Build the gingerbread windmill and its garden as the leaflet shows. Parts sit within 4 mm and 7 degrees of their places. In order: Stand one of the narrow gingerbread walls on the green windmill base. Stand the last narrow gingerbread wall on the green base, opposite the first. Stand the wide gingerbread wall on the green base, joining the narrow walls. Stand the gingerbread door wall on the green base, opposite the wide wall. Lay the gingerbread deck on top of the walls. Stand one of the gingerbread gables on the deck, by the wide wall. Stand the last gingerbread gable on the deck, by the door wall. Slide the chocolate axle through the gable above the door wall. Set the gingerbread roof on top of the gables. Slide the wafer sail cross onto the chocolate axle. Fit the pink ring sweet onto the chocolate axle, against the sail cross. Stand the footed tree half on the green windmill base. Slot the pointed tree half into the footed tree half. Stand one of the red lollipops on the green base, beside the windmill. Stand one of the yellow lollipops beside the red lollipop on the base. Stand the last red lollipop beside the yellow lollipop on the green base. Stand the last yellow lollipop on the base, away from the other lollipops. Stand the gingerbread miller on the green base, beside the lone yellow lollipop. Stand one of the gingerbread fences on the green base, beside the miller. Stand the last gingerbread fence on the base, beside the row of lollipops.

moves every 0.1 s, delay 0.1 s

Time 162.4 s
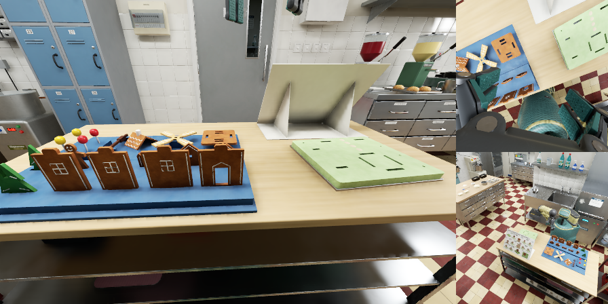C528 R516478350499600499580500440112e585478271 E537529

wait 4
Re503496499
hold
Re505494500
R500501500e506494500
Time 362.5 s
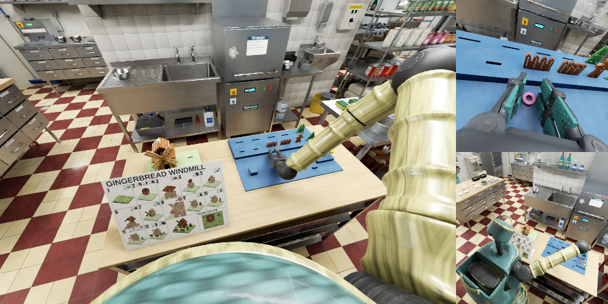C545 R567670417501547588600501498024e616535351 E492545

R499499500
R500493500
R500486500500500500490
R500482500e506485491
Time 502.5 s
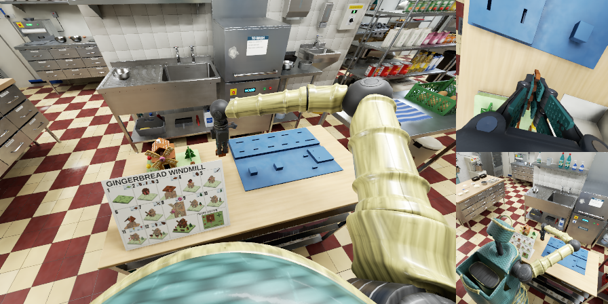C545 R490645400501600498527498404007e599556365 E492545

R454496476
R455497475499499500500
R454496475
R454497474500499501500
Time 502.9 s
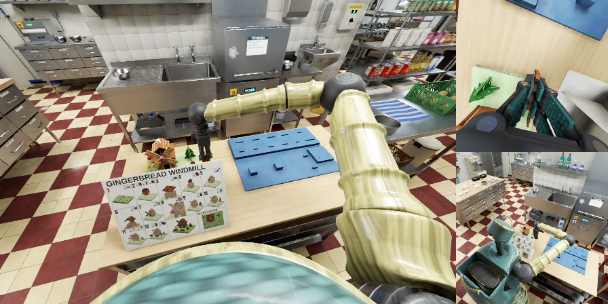C545 R470644389501600498528498404007e582554370 E492545

R455499474
R456501474500499500500e460502505
R455503474500499500500e458505504
R454505475500499501500
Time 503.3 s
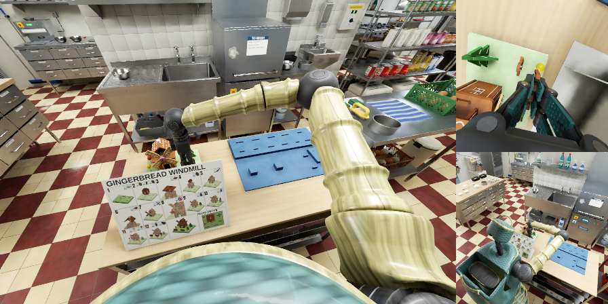C544 R450643378502600498529498404007e564554373 E492545

R455507476500499501500
R456511477500499500500
R457517480
R459522484
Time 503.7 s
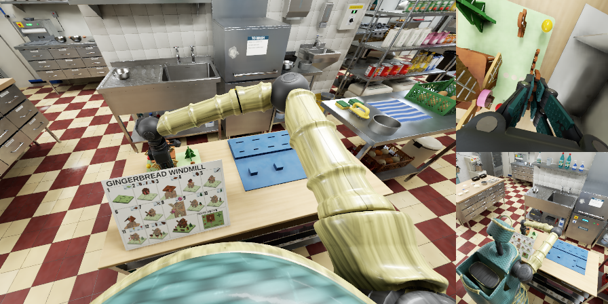C544 R430646368502600498530497405007e544556373 E492545

R465522490
R473520495
R481515498
R488510500
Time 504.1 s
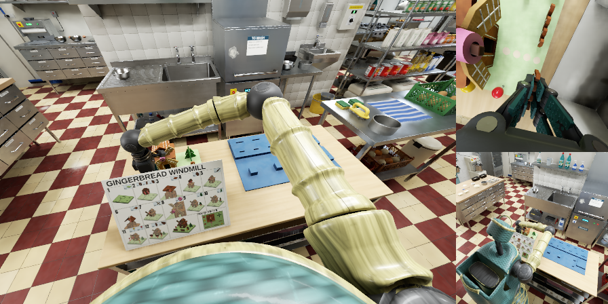C544 R414656363502600498530497405007e527563371 E492545

R494505501
hold
hold
hold
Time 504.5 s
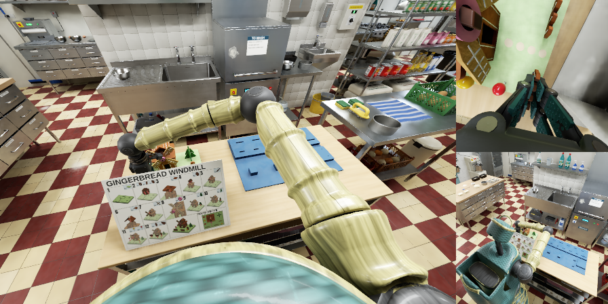C544 R411659363502600498530498405007e523565371 E492545

hold
hold
R501500500
hold
hold
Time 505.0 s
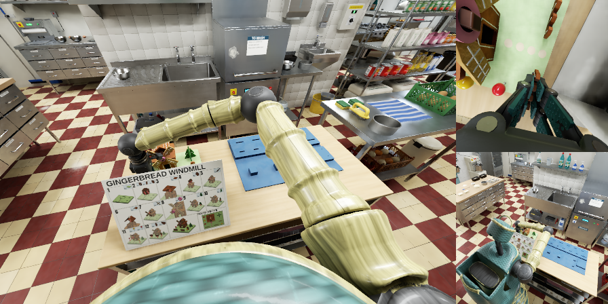C544 R411659363502600498530498405007e524565371 E492545

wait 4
R500502500
R499504500500500501500
R499505500
R500506500
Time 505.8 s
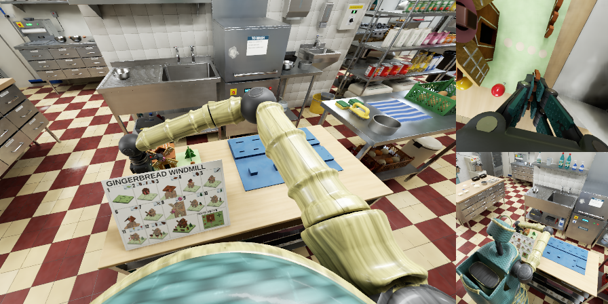C544 R411660363501600498531498405007e524566371 E492545

R500507500
R500509500
R500511500
R500511500
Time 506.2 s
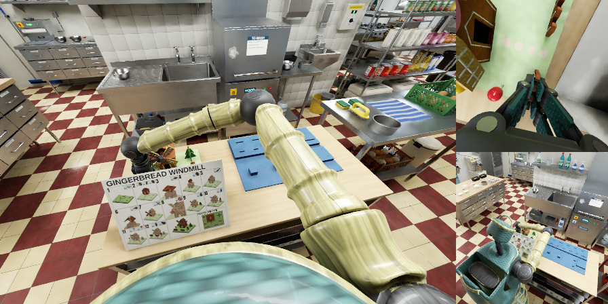C544 R411664363501600498531498405007e523567371 E492545

R500506500
R500502500
hold
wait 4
R500502500500500500515
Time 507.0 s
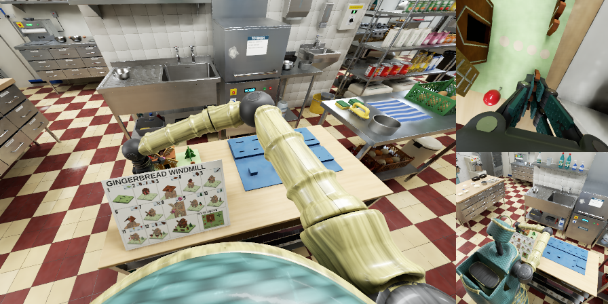C544 R411666363501600498530498405007e523569371 E492545

hold
hold
hold
R500493499e501498500
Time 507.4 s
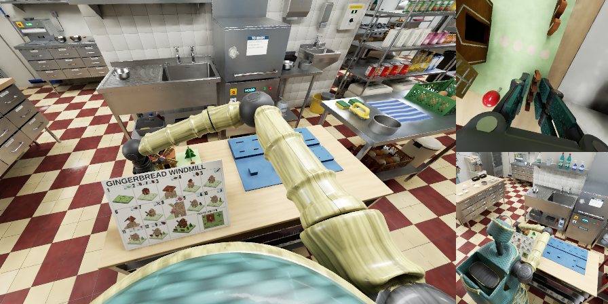C545 R411666363501600498530498405022e523569371 E492545

R500482500e502492500
R500473500e503486500
R500466500e504482500
R500462500e506481500
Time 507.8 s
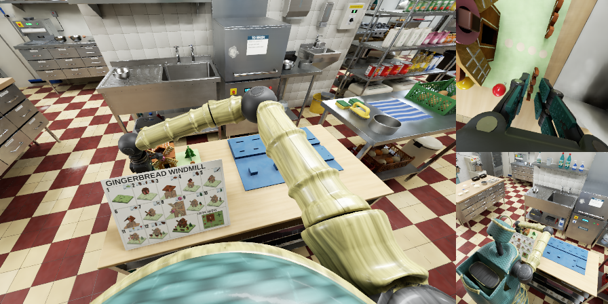C545 R411657363501600498531498405022e524565371 E492545

R499457500
R500454500
R500453500
R500456500
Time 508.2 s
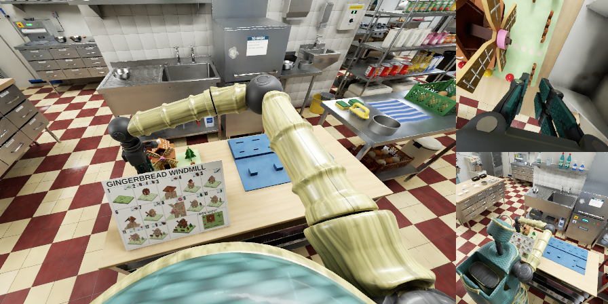C544 R411639363501600498531498405022e527556370 E492545

R500462499
R500469499
R500477500
R500487500
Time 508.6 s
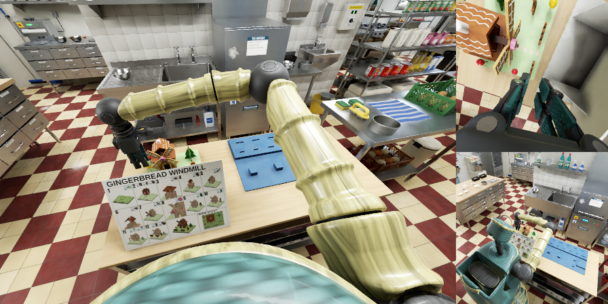C544 R411623363501600498531498405022e528547369 E492545

R500495500
hold
hold
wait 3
R502484498
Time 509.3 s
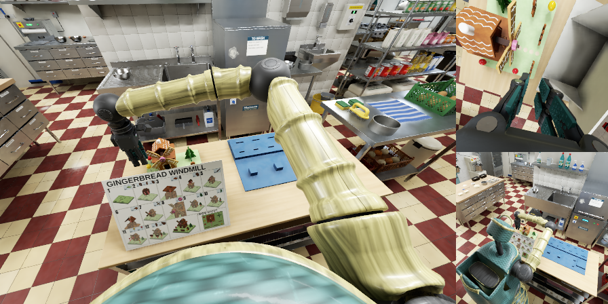C544 R411621363501600498531498405022e529545369 E492545

R505468497500500500540
R508460495500500500540
R508460494500500500540
R507460496500500499540
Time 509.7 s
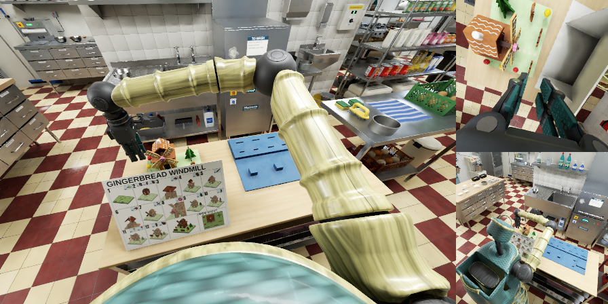C544 R413609362500600498531498405036e531539368 E492545

R507461496500500499520
R506464496e507487496
R505471496e506491497
R503484499e503492497
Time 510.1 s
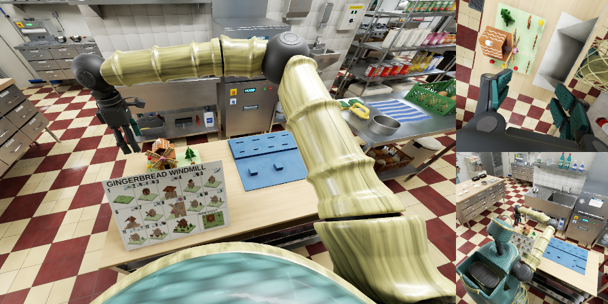C544 R416592360501600499531498405080e535530365 E492545

hold
hold
hold
hold
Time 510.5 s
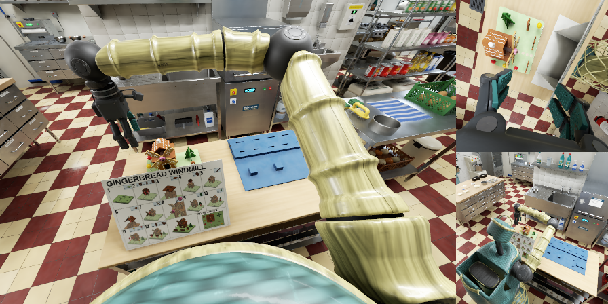C544 R417588359501600498531498405080e536528365 E492545

hold
R500500499
hold
hold
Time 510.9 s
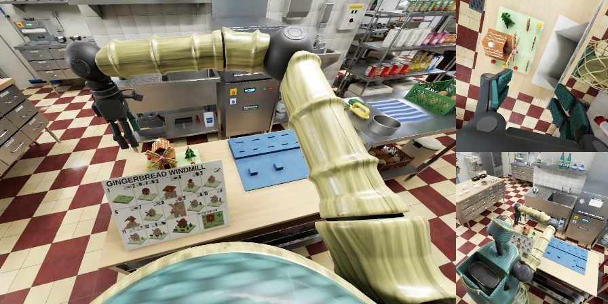C544 R417588359501600498531498405080e536528365 E492545

hold
hold
hold
hold
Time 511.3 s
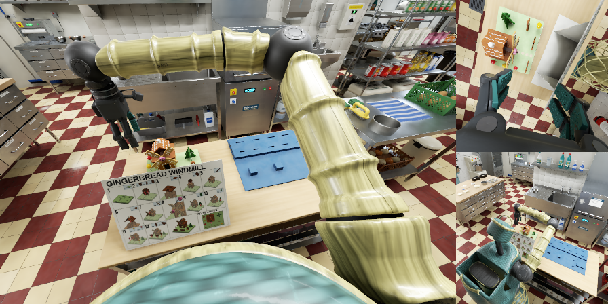C544 R417588359501600498531498405080e536528365 E492545

done
